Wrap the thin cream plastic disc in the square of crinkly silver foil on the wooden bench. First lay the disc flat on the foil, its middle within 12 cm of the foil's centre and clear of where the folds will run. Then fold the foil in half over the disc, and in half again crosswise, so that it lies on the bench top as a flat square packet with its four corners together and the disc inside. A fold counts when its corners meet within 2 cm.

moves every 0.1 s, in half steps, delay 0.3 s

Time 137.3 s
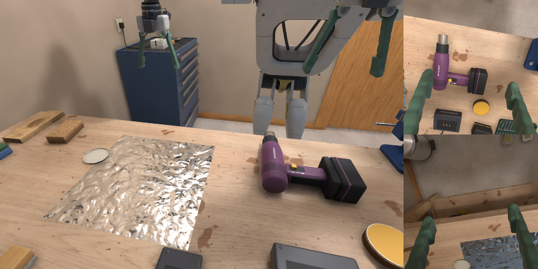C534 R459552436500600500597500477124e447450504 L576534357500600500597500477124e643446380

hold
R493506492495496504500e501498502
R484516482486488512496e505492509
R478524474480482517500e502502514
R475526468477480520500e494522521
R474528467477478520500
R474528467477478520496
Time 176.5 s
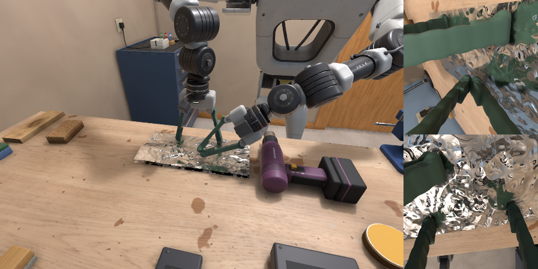C534 R496596382500600500402500522124e460481433 L497590358419559497555574461000e628532390

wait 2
L507474499
L516448497497502500500
L527440503489508499500
L533446514480514501510
L532460522471518504508
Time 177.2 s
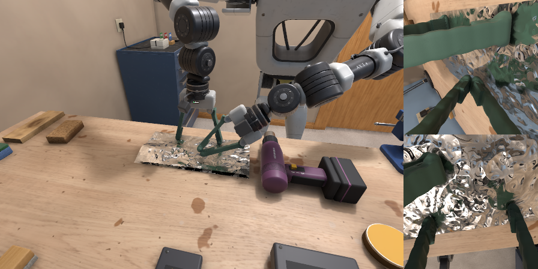C534 R496596382500600500402500522124e460481433 L497588359419559498555574461000e629532389

R498504501500498500500 L529476525469522503509
R490504503500486500500 L528486526469522503500e546500479
R480504504500474500500 L527488525469522503504
R475504505500468500500 L525490526470522502500
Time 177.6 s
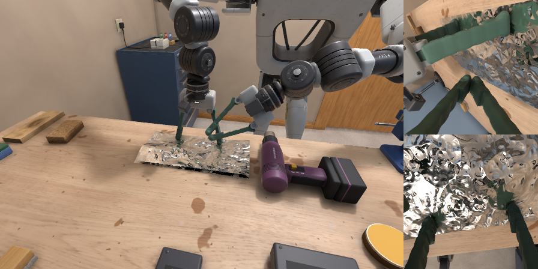C534 R496596382500600500402500522124e460481433 L503577360418558496551569449000e640533383

R475504505500466500500 L525490526470522502503
R476504502500464500500 L525490526469522503500
R476504502500462500500 L525490526469522503503
R480504501500462500500e500490500 L525490526469522503500
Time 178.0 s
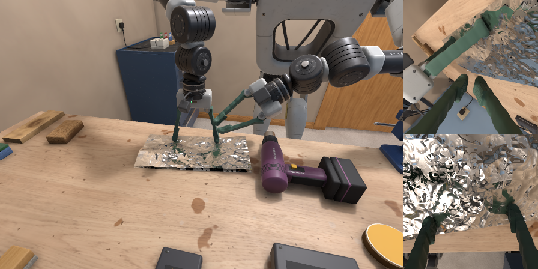C534 R493596382500600500400500506124e459480435 L510574367416555496538553425010e649533379

R485504497500464500500e502492499 L525490526469522503500
R490504495500464500500e498504501 L526490527469522500500
R493504492500464500500e499514498 L527490525469522500505
R498504489500464500500e503510495 L527488525469522503500
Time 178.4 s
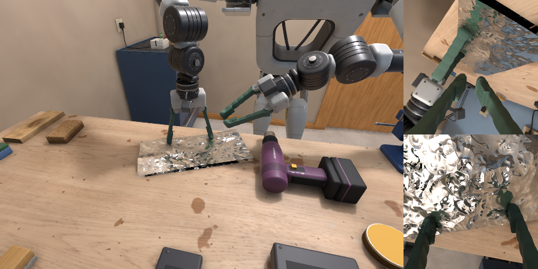C534 R488596383500600500402500479124e458478436 L515571372415552497524534409016e657532377

R502504487500464500500 L525490526469522503503
R506504482500462500500 L525490526469520503500
R508504475500462500500 L525492529469520503503e528486489
R508504472500464500500 L523494527469520503500
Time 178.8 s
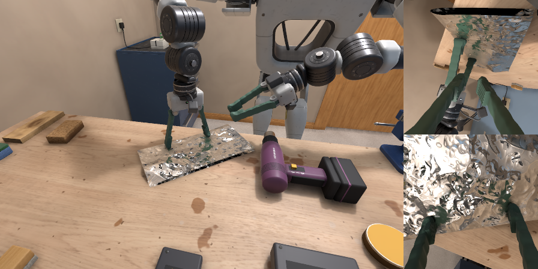C534 R487596381500600500411500455124e458479436 L521569378414550499508511401021e664530374

R508504472500464500500 L521496527467518502504
R510504475500462500500 L519500528466516503500
R510504478500462500500 L519504531466514503504
R514504483500464500500 L516508531464512504500
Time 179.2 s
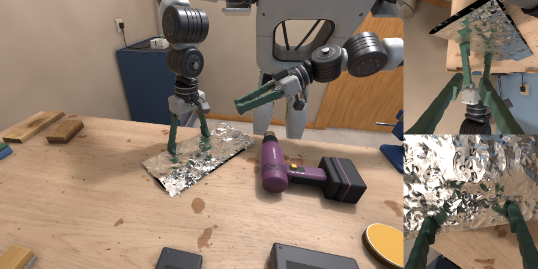C534 R488596376500600500426500433124e461479432 L527567384412548500493487401027e670527372

R515504484500464500500e511510488 L513510531464510504504e512514505
R518504487500462500500 L510516533464506504500e508520509
R519504489500464500500 L507520533463504506505e503532516
R521504490500466500500 L503524534461502507500e500546524
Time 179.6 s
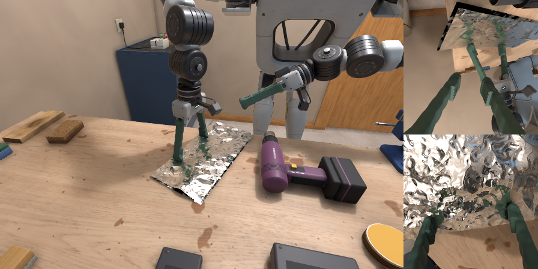C534 R491596372500600500447500415124e465478428 L531567391411545497483461409035e674528372

R519500491500470500500 L502526533462500509505e495554531
R513480494 L500526534462498509500
R507458499500500500495 L499528535461498507504
R507452505501516502500 L496532535461498507500
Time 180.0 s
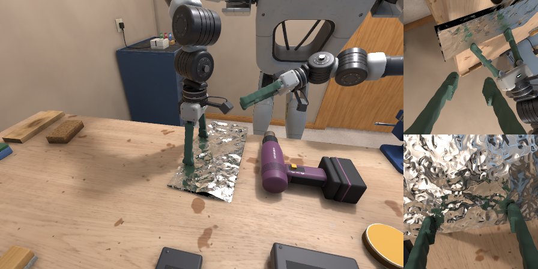C534 R495596370500600500470500405124e468478425 L533572398409540488482437424044e675534376

R511462509503528503491 L492536531462498509500
R512474508504534505500 L481546524461496510500e460558555
R514480507504536505500 L469554519462496509500
R512486505503536503500 L463554516467496507500
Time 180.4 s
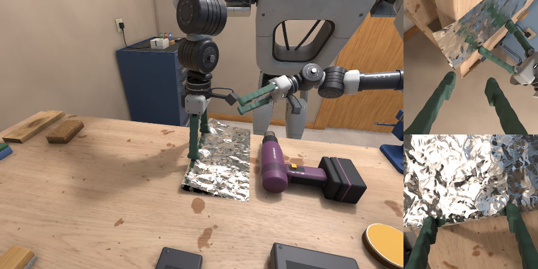C534 R497589369499600500472500404119e468474425 L532578405407531478486418444053e672547384

R512488508503536503496 L465548512473498505500
R513488510504536505500 L480528507484498503500
R515488508504536505496
R514490507504534505500 L500502500
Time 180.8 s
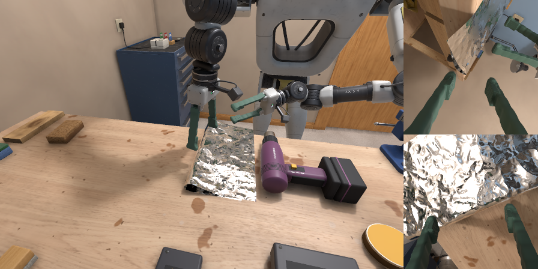C534 R500585371497600503448501414115e470473424 L527589410406518470492406468053e663558396

R512490508503534503497 L499500498500500500500
R512490508503532503500e512486492
R509490508503528503500e516474491
R507494505503518503500
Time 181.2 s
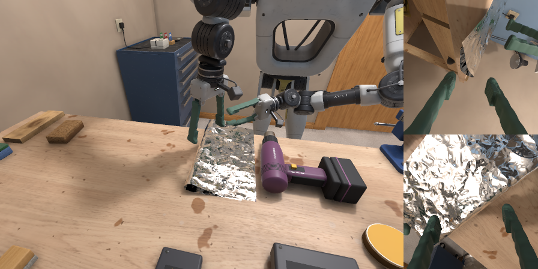C534 R503582373495600506427501431107e471473423 L524592411406514468494403474053e660561400

hold
hold
hold
R504504502499486498500
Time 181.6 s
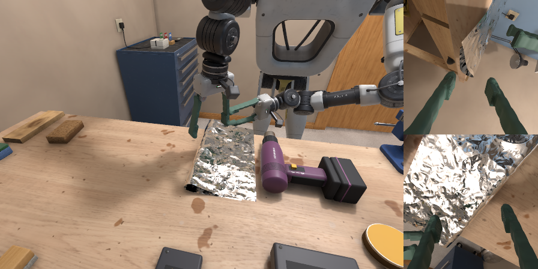C534 R504580374494599508416500446104e474469421 L524592411406514468494403475053e660561400

R510506502497472497497
R513508502496466495500
R511510504496466495495
R511512504499464496500
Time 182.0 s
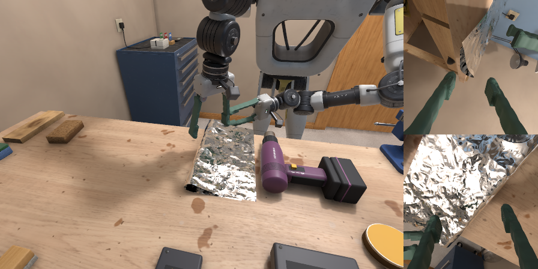C534 R505581374494599509417500444104e474470421 L524592411406514468494403475053e660561400

R512510505499464496500
R514510504496464495500
R511510504496464495495
R511512504497464497500e500498500
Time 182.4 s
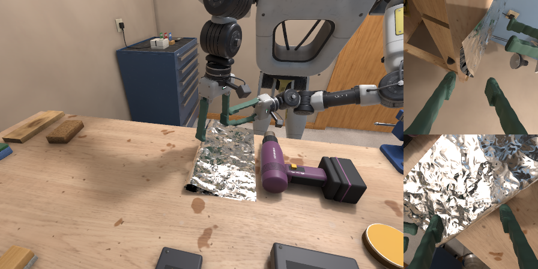C534 R507583375495600505434501425099e473470422 L524592411406514468494403475053e660561400

R511514504497464497500e502496499
R514518504498464494500
R511524504498468494500
R505528503497478497500
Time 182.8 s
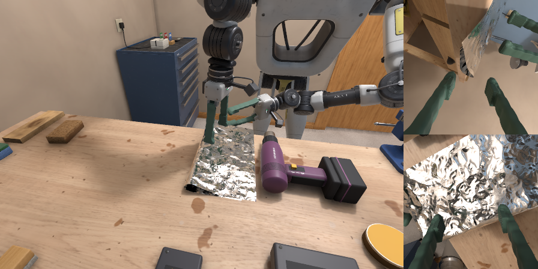C534 R510585376497600502457501410094e472470423 L524592411406514468494403475053e660561400

R501530502499490498500 L500500500
R500532500
R500530500500500500500
R494518502
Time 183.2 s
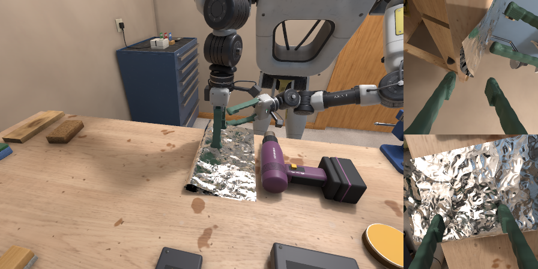C534 R512590377500600500478500402094e472472423 L524592411406514468494403475053e660561400

R485506505500500500497
R478502505500500500508
R477502504
R479502503
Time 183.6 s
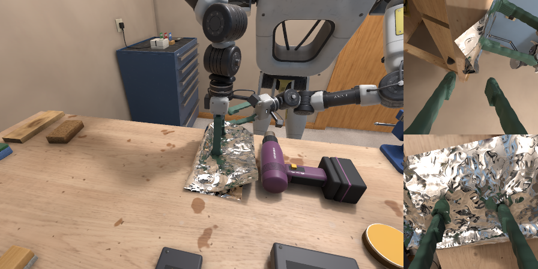C534 R512595377500600500480500402094e472475422 L524592411406514468494403475053e660561400

R480502504
R480502504
R480502504
R487502503
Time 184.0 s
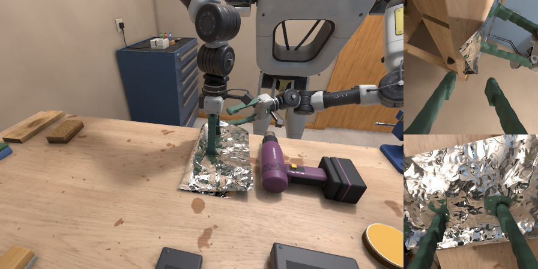C534 R508595378500600500480500402092e469475424 L524592411406514468494403475053e660561400

hold
hold
hold
R498482501 L502482496512496495507
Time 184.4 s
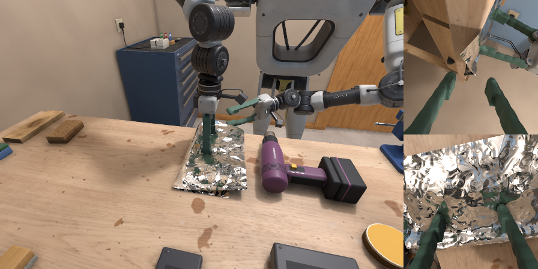C534 R504595378500600500480500402092e467475426 L524592411406514468494403475053e660561400

R497460500500500500503 L505462493522492489513
R495446497 L508450491528490486500e505476472
R483450496500500500517 L511450491529490485509e502476472
R453470485 L509450489531488487500e502478475
R426492479501500502520 L508454491531488487507
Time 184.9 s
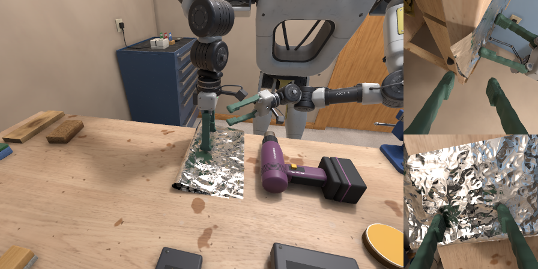C534 R504593378500600500480500402092e467473427 L524589410407518467493405469057e660560398

R421502478 L505462488526490488500
R431502481500498500500e482520516 L503470485524492488500
R447506485e482528513 L503476485522494489506e507534536
R467514492 L504484480519496489500e503554561
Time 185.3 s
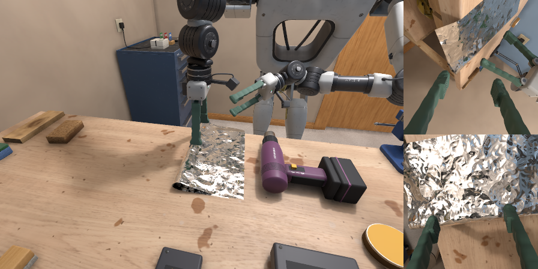C534 R495584376500600500480500402116e464469431 L526578408414537465486417446078e661555393

R483522496 L503490479519496489500e487560580
R490522495 L505494478518496490500e476548576
L504500486e482520534
R499504498 Le494492490
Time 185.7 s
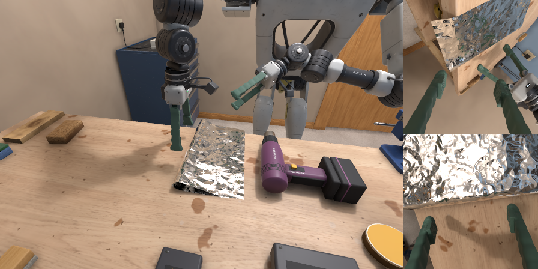C534 R483586373500600500481500402122e461473433 L527572405419550468483429432084e662561400

L500500500499500498500e498480470
R500498500 L499500496503498497507e492482478
L499502480510496494500
L498508470516496488500e451518550
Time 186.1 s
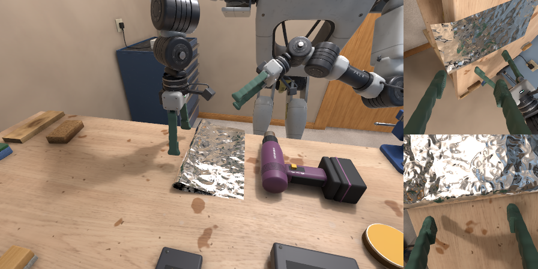C534 R482589372500600500481500402122e462475432 L528572401422556471481435426084e659567408

L498512464519496486507e436508542
L499516456521496485500e431486515
L499522450524496485508e436466484
L499522443527494482500e444442453
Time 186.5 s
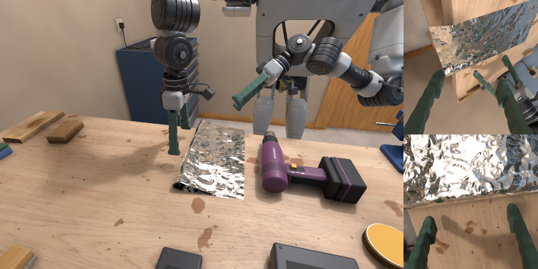C534 R482589372500600500481500402122e462475433 L528572399424559472481439423091e654567410

L499526440527494479507e454424431
L497526439529494478500e465412419
L499526440530494480507e470408423
L499522440528494481500e474406433
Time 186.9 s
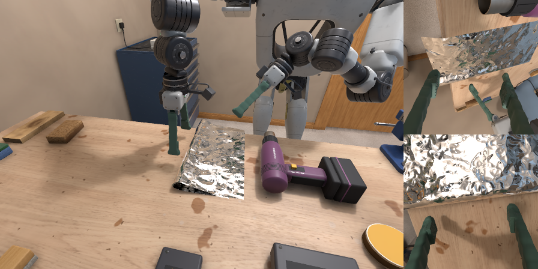C534 R482589372500600500481500402122e462475433 L527576387433572482478458412105e642560408

L500520442527496482500e471404445
L500520448523496483506e468408459
L499518456519496486500e464416473
L500516463516496488500e463426484
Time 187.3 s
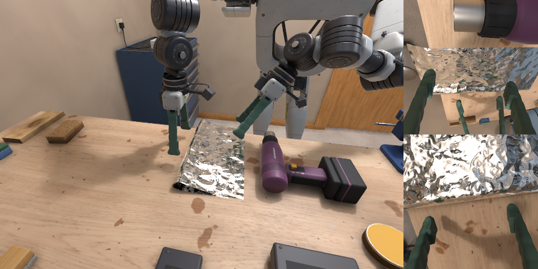C534 R482589372500600500481500402122e461475433 L527582374445584496477481405118e635541392

L500508476510496494500
hold
L502500499
hold
